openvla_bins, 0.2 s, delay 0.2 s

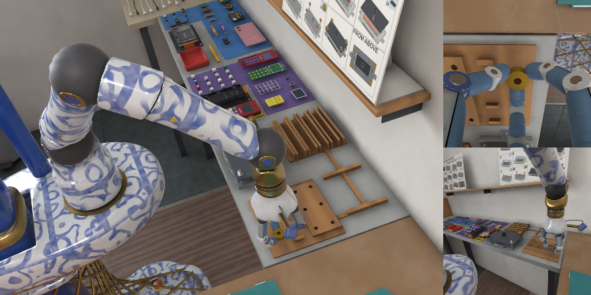R 122 182 948, 18 72 67, -96 -3 29, 19, tips 0 -17 147, 16 9 146, -15 9 146. Base. Camera 1695, -17 -72 -68

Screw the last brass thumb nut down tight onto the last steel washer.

116 108 148 124 108 110 9 128 128 128 128 128 128 128 128 128 128 128 128
